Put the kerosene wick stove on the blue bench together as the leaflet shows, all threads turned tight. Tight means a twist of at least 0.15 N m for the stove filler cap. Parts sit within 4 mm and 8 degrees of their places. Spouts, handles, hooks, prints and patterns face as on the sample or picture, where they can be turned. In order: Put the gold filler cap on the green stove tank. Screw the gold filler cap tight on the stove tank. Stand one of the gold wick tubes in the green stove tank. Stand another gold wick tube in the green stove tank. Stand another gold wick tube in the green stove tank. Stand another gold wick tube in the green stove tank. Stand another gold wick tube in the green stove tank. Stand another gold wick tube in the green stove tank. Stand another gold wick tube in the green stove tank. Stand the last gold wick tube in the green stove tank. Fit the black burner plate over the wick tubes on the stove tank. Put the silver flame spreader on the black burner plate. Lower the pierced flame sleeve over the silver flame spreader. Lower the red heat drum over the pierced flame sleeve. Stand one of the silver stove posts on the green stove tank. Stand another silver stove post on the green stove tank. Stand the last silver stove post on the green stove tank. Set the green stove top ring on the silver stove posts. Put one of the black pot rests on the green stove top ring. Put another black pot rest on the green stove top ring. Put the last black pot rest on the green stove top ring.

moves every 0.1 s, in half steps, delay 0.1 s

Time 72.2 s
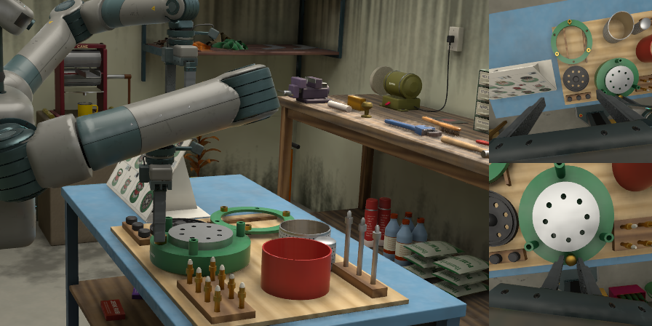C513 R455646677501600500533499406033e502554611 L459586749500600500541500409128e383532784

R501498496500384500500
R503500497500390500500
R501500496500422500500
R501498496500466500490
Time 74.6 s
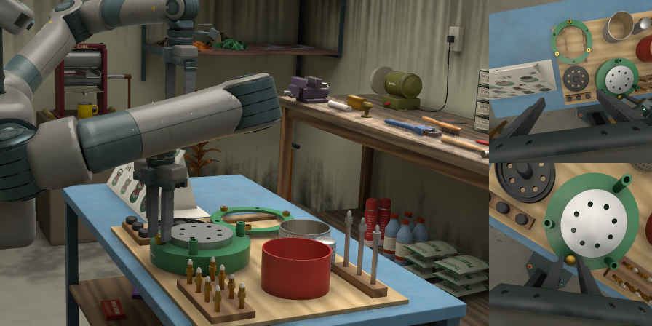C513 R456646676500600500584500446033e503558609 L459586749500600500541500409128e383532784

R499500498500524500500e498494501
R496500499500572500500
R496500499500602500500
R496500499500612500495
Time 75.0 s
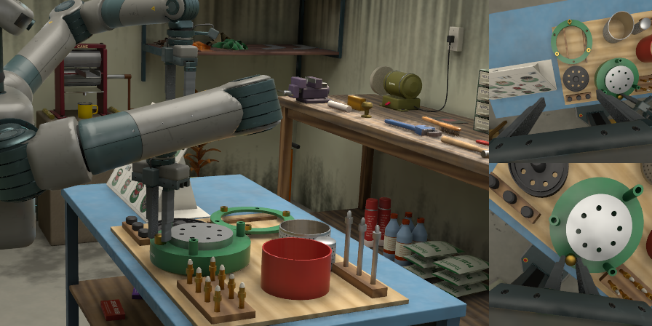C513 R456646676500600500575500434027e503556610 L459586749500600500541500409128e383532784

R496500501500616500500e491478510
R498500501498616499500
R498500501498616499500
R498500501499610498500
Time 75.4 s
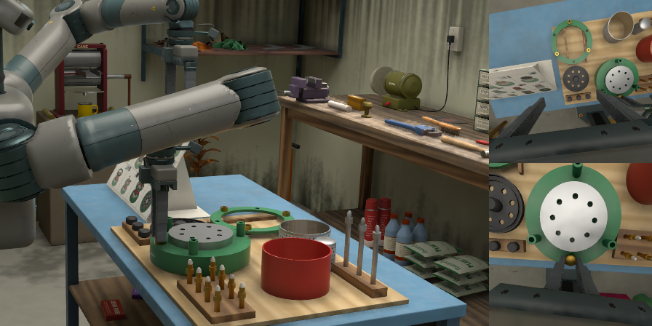C513 R455646677500600500517500402027e501552611 L459586749500600500541500409128e383532784

R498500499499578498500
hold
hold
R499498498
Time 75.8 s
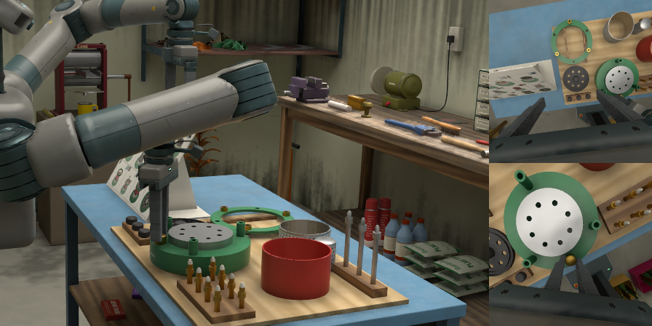C513 R455646677501600499475499403027e500551612 L459586749500600500541500409128e383532784

hold
R499498498499500502500
hold
hold
R499498498500462500510
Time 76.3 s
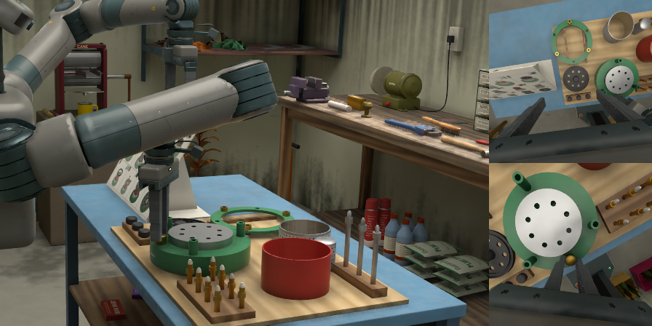C513 R455646677501600499475499403027e501551612 L459586749500600500541500409128e383532784

R497498495500424500506e505514495
R498500493500396500500
R500500492499388502500
R502500494499386502500e508520492
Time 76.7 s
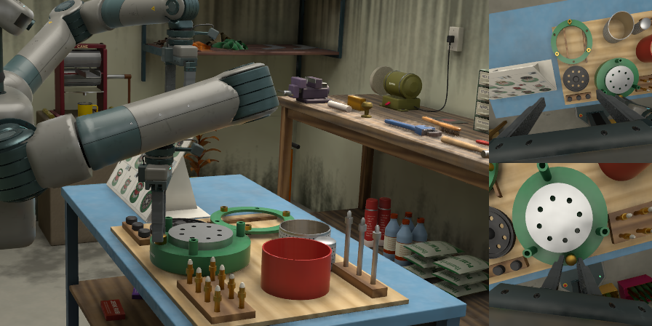C513 R455646677501600500517500401033e502554611 L459586749500600500541500409128e383532784

R502498494499384502500
R501498496500384500500
R502498494500390500500
R501500496500422500500
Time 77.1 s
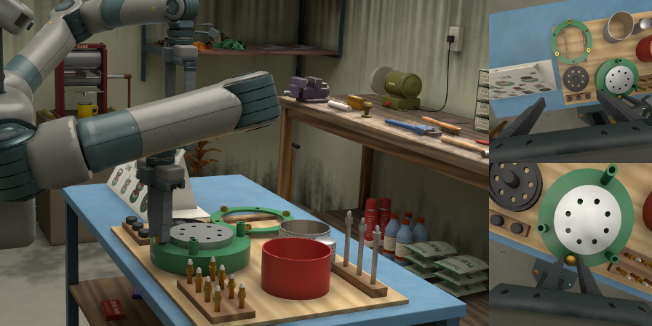C513 R456646676500600500575500434033e503557610 L459586749500600500541500409128e383532784

R501498496500466500490
R499498498500524500500e498492499
R498498499501572498500
R496498499501602498500
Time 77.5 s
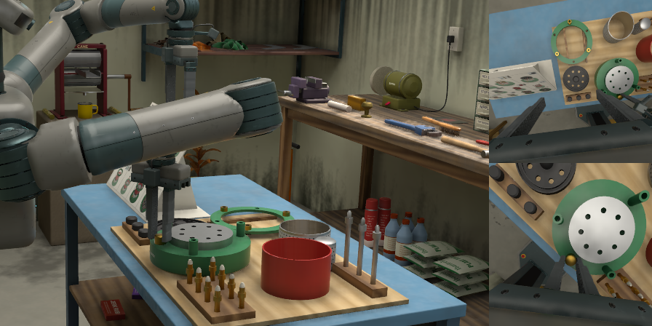C513 R456646676500600500584500446027e503557610 L459586749500600500541500409128e383532784

R498498501501612498495
R498498501501616498500e494480507
R498498501501616498500
R499498502501616498500
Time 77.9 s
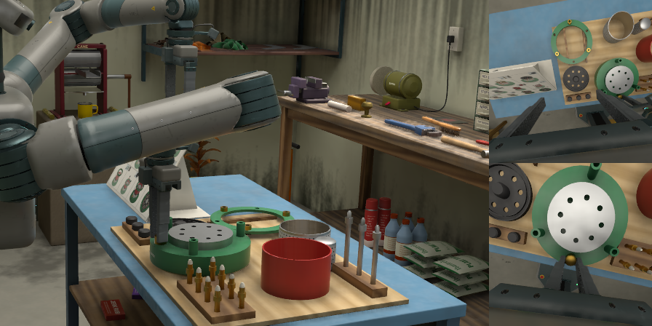C513 R455646677500600500534500406027e502554611 L459586749500600500541500409128e383532784

R499498502500608500500e492482506
R500498500500578500500
R500498500500536500510
R499498498500476500506
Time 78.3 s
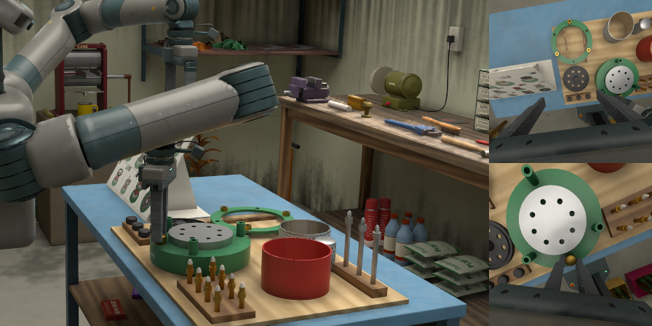C513 R455646677500600499478500403030e501551612 L459586749500600500541500409128e383532784

R499498496500428500500
R498498493500398500500e508520494
R500498492500388500500
R500500492500386500500
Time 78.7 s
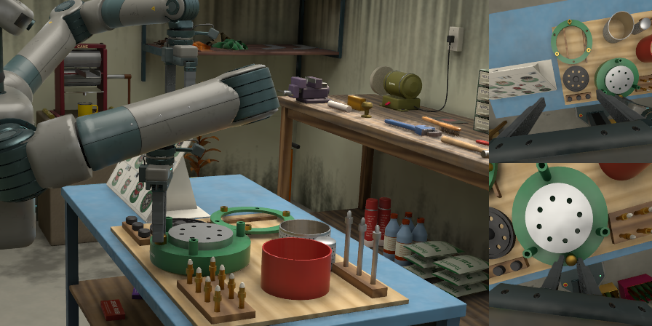C513 R455646677500600500517500401033e502554611 L459586749500600500541500409128e383532784

R500500494500384500500e508520492
R502498494500384500500
R501498496500390500500
R501498496500422500500
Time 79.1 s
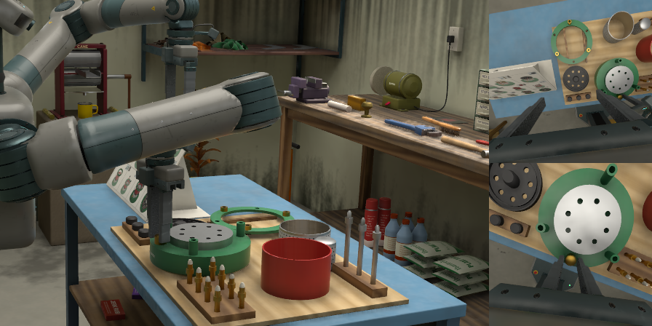C513 R456646676500600500575500434033e503557610 L459586749500600500541500409128e383532784

R501500498500466500490
R501498498500524500500e498492501
R498498499500572500500
R496498499501602498500
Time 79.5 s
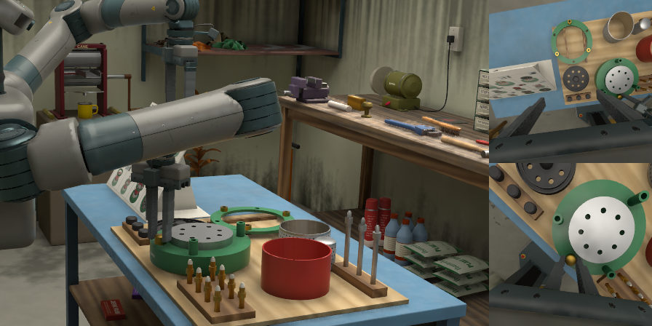C513 R456646676500600500584500446027e503557610 L459586749500600500541500409128e383532784

R496498501501614498495
R498498501501616498500e494482507
R498498501500614500500
R498498501500614500500e492480506
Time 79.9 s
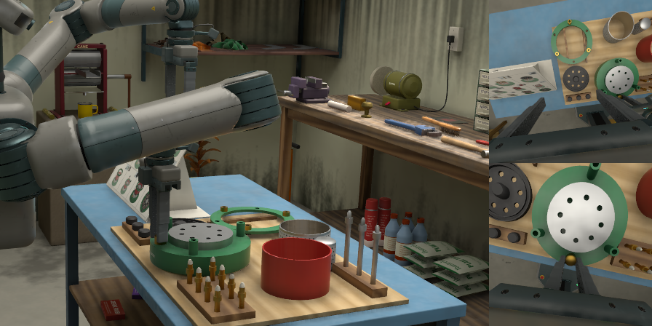C513 R455646677500600500534500406027e502554611 L459586749500600500541500409128e383532784

R499498502500608500500
R500498500500578500500
R500498500500536500510
R499498498500476500506
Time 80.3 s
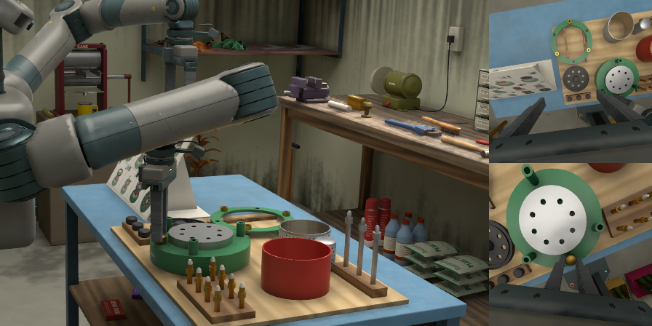C513 R455646677500600500478500402027e501552612 L459586749500600500541500409128e383532784

R499498496500428500500e505512497
R498500493500398500500
R500500492500388500500
R500500492500386500500e508522492
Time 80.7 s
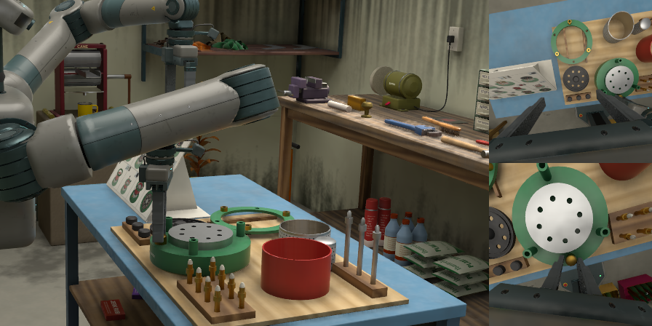C513 R455646677500600500517500401033e502554611 L459586749500600500541500409128e383532784

R502498494500386500500e509520490
R502498494500384500500
R501498496500390500500
R501500496500422500500e505514495
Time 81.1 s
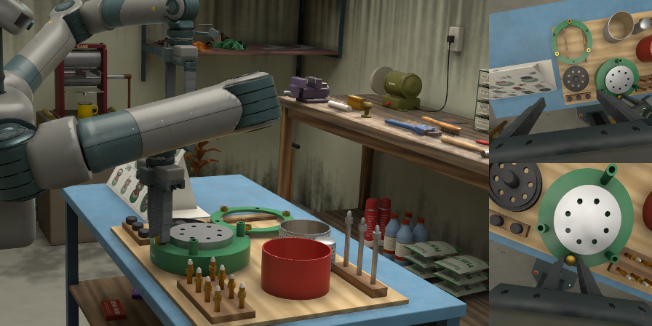C513 R456646676500600500575500434033e503557610 L459586749500600500541500409128e383532784

R501498498500466500490
R499498498500524500500
R496498499500572500500
R496498499501602498500e495484505
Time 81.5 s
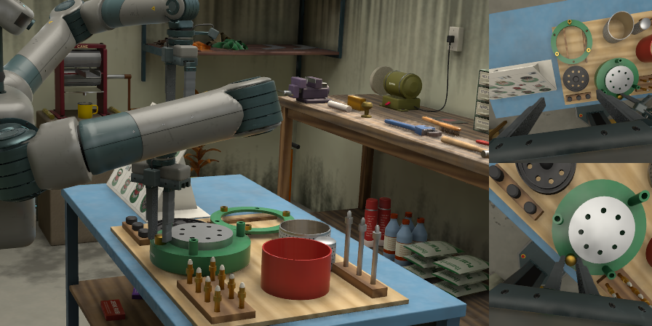C513 R456646676500600500580500440027e503557610 L459586749500600500541500409128e383532784

R496498501501612498495
R498498501501614498500
R498498501500616500500e492480508
R498498501500616500500
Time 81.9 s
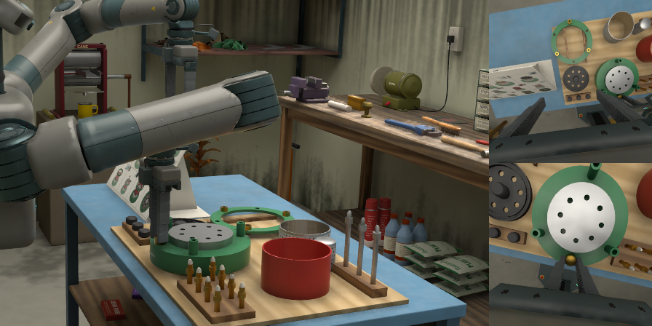C513 R455646677500600500534500406027e502554611 L459586749500600500541500409128e383532784

R498498501500610500500
R498498499500578500500
R498498499500536500510
R499498498500476500506
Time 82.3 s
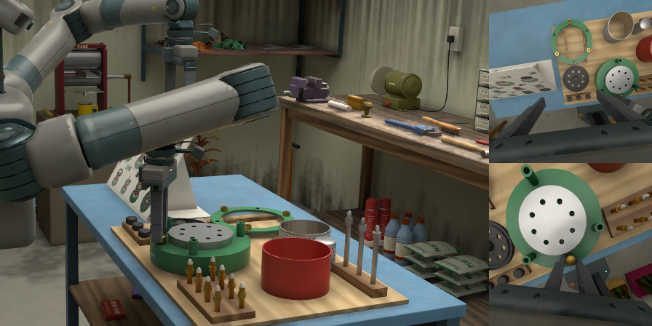C513 R455646677500600500478500403028e501552612 L459586749500600500541500409128e383532784

R499498496500428500500e502510499
R500498494500398500500
R500498492500388500500
R500500492500386500500
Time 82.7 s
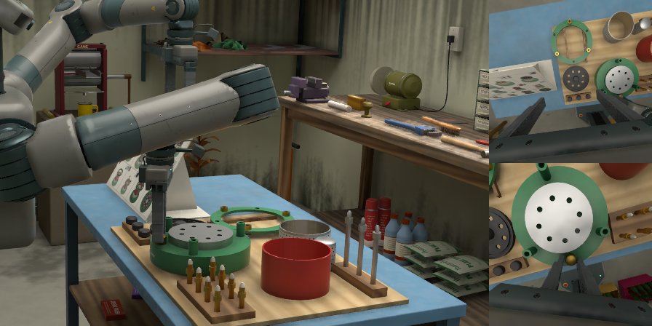C513 R455646677500600500517500401033e502554611 L459586749500600500541500409128e383532784

R502500494500384500500e508522492
R502498494500384500500
R501498496500390500500
R501498496500422500500
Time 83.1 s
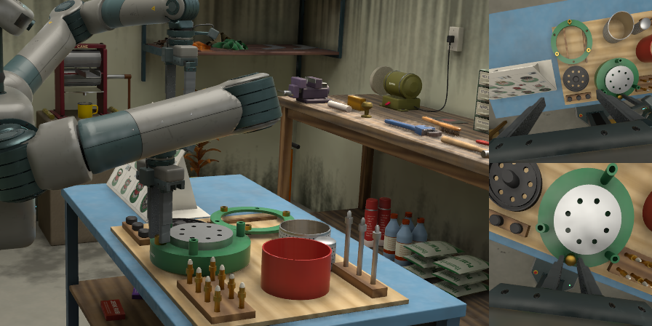C513 R456646676500600500575500434033e503557610 L459586749500600500541500409128e383532784

R501500498500464500489
R501498498500524500500e498492501
R496500499500572500500
R496500499501602498500
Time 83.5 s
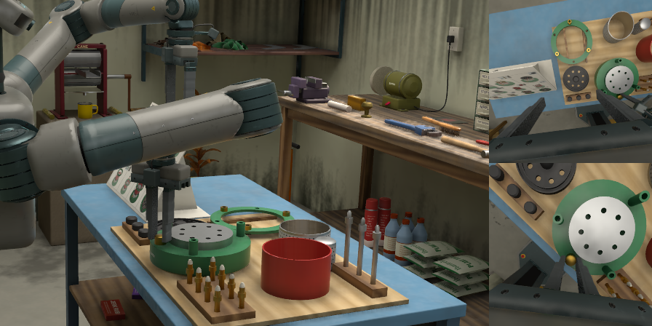C513 R456646676500600500584500446027e503557610 L459586749500600500541500409128e383532784

R496500501501614498500
R498500501501616498500e494482509
R498500501500616500500
R498500501500614500500
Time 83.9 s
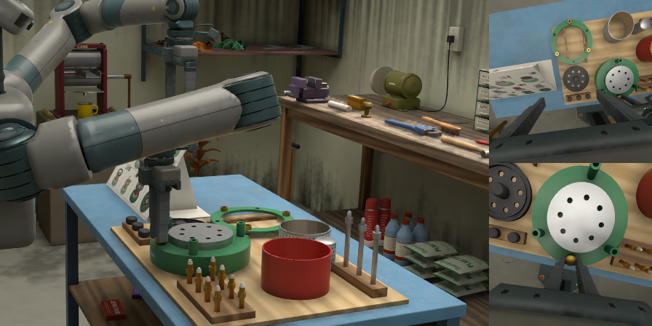C513 R455646677501600500534500406027e502554611 L459586749500600500541500409128e383532784

R499500502500608500500e492482508
R500500500500578500500
hold
hold
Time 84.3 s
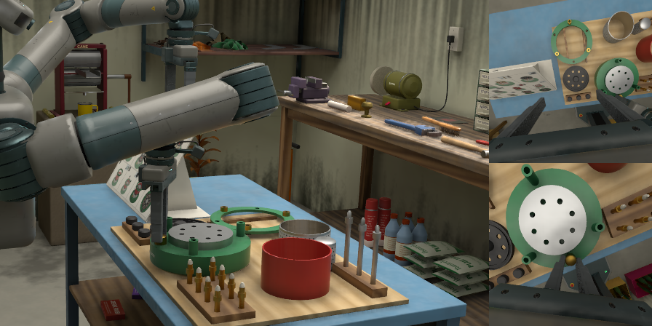C513 R455646677500600500478500403027e501551612 L459586749500600500541500409128e383532784

R499498498
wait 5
R496498499
hold
hold
R497498497500462500510
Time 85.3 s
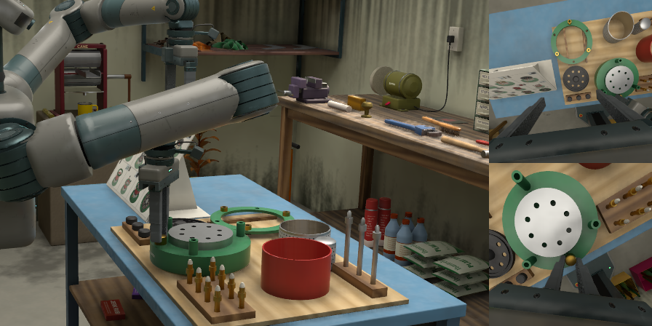C513 R455646677500600499475500403027e501551612 L459586749500600500541500409128e383532784

R497498495500424500506
R500500494500396500500
R500500494500388500500e508522492
R500500494500386500500
